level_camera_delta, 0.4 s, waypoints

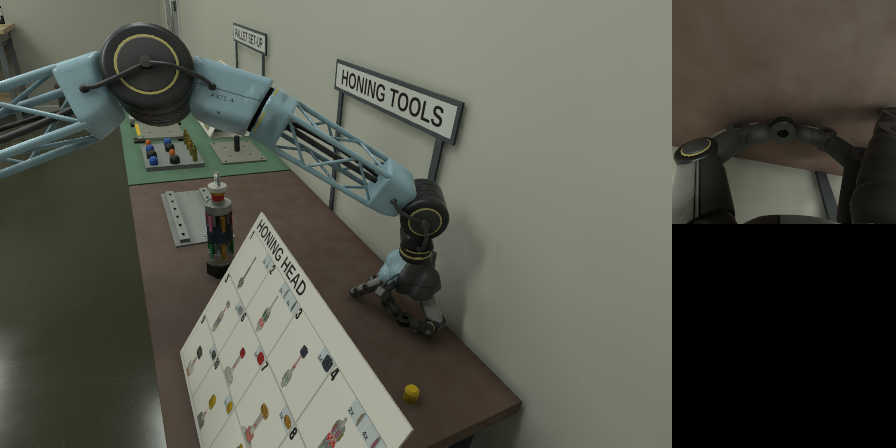R 195 577 656, 7 99 10, -66 -3 75, 29, tips 0 -29 157, 30 123 159, 0 24 159, -30 122 159. Camera 580, 4 48 88, 100 -9 0

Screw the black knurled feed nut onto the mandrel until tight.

R491475503500497500484t500506499i500486510m500491497r500488509
